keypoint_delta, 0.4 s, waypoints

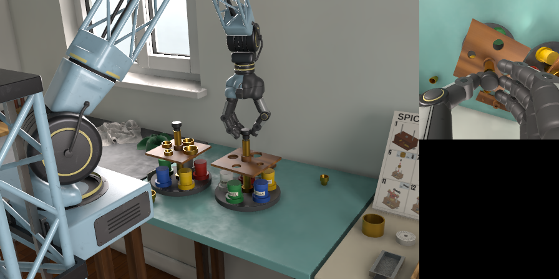R 85 483 1321, 0 100 0, -96 0 29, 30, tips 0 -27 176, 30 22 178, 0 26 178, -30 22 178. Camera 713, -2 36 93, 100 5 0

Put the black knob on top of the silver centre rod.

R500506500485500505516500495t500507498i500498499m500494499r500498499
